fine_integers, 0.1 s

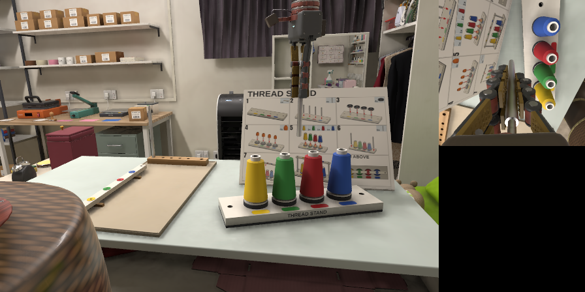R 641 -414 1076, 0 1 -100, -96 -28 0, 10. Base. Camera -169 -351 1142, 95 18 -25, 17 -98 -3
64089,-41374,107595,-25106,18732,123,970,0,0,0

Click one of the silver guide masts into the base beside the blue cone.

62451,-46716,107858,-25281,18611,60,1,1,-1,1
